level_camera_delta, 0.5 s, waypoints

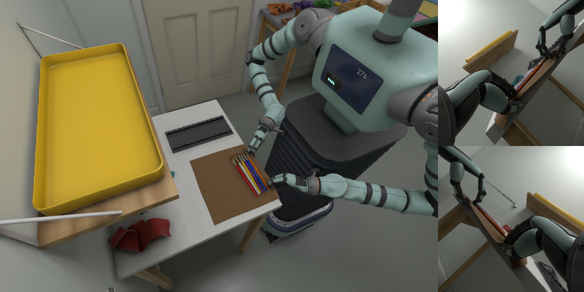R 151 706 492, -41 71 -57, -42 -70 -58, 5, tips 13 31 103, 17 43 102, 4 54 104. L 211 705 354, -70 71 7, 71 70 -7, 12, tips 13 -25 104, 18 -49 106, 4 -50 105. Base. Camera 709, 2 80 59, 100 -3 0

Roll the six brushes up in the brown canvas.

R496493496500500500497t500503500i500502502m500497500 L496494501500500500488t499493500i500511498m500509500 B500500500
